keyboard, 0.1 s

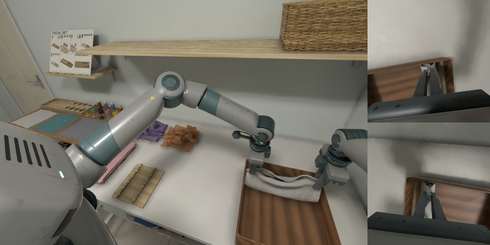R 482 605 436, 7 98 17, -35 19 -92, 16. L 260 605 521, 7 98 18, 35 -19 92, 10. Base. Camera 1533, -4 54 84, 100 7 0

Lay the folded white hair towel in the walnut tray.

R> a4 f8 s8 i1 l1 x6 L> a4 f8 s9 i1 x4
